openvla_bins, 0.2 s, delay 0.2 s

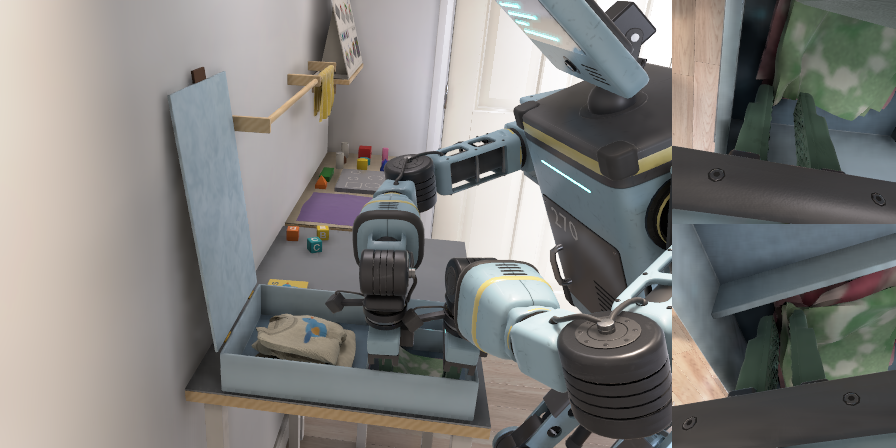R 85 253 991, 6 87 49, 15 -50 86, 11. L 187 262 978, -8 86 51, 15 -50 86, 18. Base. Camera 648, 4 -92 -38

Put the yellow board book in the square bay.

128 127 127 128 128 128 41 128 126 127 128 128 128 42 128 128 128
